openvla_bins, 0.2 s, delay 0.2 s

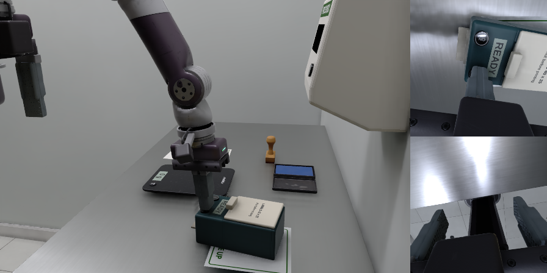R -250 -24 429, 3 95 31, -23 30 -92, 94. L 3 124 655, 13 95 29, 91 0 -41, 0. Camera 403, -3 -95 -31

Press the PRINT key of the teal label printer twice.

128 128 128 128 128 128 255 128 131 129 128 128 128 0
